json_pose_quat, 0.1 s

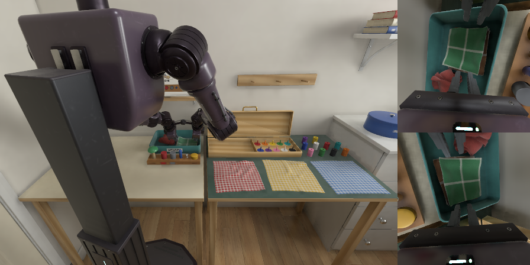R 580 -56 889, 41 25 -88, 86 21 46, 16. L 541 64 886, 49 -1 -87, -82 -35 -46, 16. Base. Camera -371 -417 1482, 83 29 -48, 33 -95 -2
{"right": {"position": [0.580, -0.056, 0.889], "rotation": [0.088, 0.585, 0.772, 0.231], "gripper": 0.016}, "left": {"position": [0.541, 0.064, 0.886], "rotation": [0.142, -0.794, 0.553, -0.209], "gripper": 0.016}, "base": [0.000, 0.000, 0.000]}

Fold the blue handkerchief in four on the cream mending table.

{"right": {"position": [0.591, -0.053, 0.899], "rotation": [0.116, 0.578, 0.761, 0.271]}, "left": {"position": [0.552, 0.068, 0.897], "rotation": [0.184, -0.785, 0.542, -0.236]}}
